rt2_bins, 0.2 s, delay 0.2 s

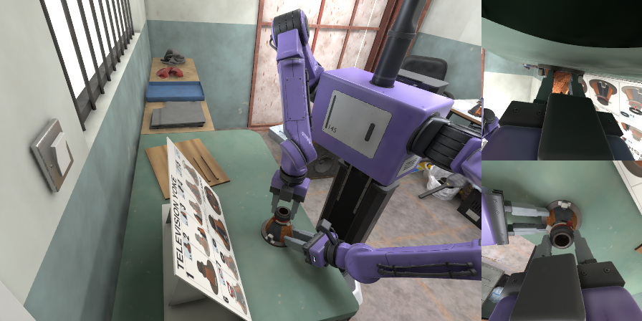R 393 39 98, 0 0 -100, 56 -83 0, 45. L 386 90 26, 14 -87 -46, 99 16 0, 32. Base. Camera 813 385 638, -48 -66 -58, -84 54 7

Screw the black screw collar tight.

0 128 127 128 128 128 126 159 128 128 128 128 128 128 168 128 128 128
